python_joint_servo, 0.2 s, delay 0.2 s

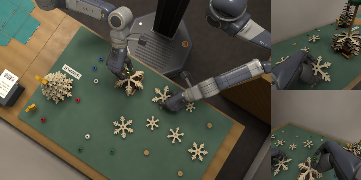R joints 35 97 -75 123 61 -82 105, 430 -15 207, 9 41 -91, 99 -12 5, 9, tips 16 29 124, 16 60 126, 7 44 69, -10 41 61, -21 40 56. L joints 76 87 -112 114 83 -26 29, 429 173 33, -8 -41 -91, -96 28 -4, 24, tips 15 -20 124, 15 -75 126, 6 -43 74, -10 -40 66, -22 -39 60. Torso joints 513. Base. Camera 582 96 1173, -11 -5 -99, -44 90 0
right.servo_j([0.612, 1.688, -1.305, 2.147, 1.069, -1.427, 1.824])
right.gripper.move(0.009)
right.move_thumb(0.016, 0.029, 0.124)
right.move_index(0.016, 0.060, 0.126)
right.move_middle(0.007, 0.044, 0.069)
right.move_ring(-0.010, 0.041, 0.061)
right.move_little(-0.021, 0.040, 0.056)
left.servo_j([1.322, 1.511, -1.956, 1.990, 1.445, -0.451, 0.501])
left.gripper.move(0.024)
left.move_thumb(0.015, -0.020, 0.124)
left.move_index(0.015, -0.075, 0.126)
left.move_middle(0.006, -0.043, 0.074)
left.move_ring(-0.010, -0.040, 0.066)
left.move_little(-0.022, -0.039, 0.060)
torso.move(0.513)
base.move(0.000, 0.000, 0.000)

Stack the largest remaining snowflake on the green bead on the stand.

right.servo_j([0.616, 1.560, -1.524, 2.184, 0.827, -1.344, 1.901])
right.gripper.move(0.000)
right.move_thumb(0.016, 0.033, 0.124)
right.move_index(0.016, 0.056, 0.125)
right.move_ring(-0.010, 0.041, 0.060)
left.servo_j([1.325, 1.520, -1.954, 1.996, 1.453, -0.449, 0.502])
left.gripper.move(0.013)
left.move_thumb(0.015, -0.028, 0.124)
left.move_index(0.015, -0.065, 0.126)
left.move_little(-0.021, -0.039, 0.059)
torso.move(0.511)
